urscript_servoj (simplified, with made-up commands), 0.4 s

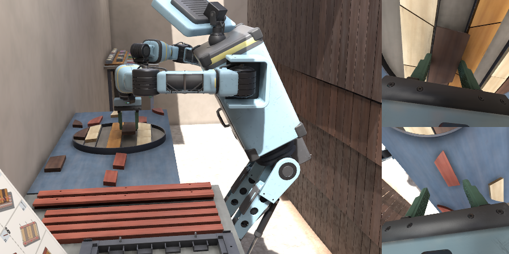R joints 118 68 -82 120 95 -98 -22, 421 -328 134, 0 0 -100, 97 -26 0, 70. L joints 118 3 -96 83 92 -84 -9, 478 -59 57, 1 0 -100, 100 0 1, 55. Torso joints 415. Base. Camera 378 1873 583, -8 -96 -27, -100 9 -2
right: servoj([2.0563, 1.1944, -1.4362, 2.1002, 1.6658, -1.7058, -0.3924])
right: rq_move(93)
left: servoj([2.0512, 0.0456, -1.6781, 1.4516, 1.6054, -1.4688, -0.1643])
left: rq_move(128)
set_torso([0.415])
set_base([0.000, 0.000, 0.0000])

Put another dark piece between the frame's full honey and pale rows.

left: servoj([2.0438, 0.0340, -1.6766, 1.4441, 1.6043, -1.4677, -0.1594])
left: rq_move(148)
set_base([0.000, 0.000, -0.0002])
